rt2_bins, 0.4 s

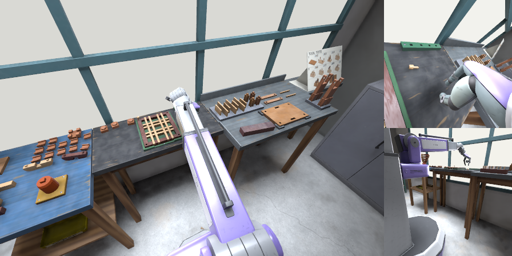R 718 -155 887, 0 0 -100, 51 -86 0, 8, tips 15 28 122, 15 67 123, 6 36 87, -8 32 79, -18 32 71. Base. Camera 32 137 1487, 67 -30 -68, -41 -91 0

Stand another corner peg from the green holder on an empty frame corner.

0 79 92 129 128 128 106 231 128 128 128 128 128 128 128 128 128 128 128 128 128 128 128 128 128 128
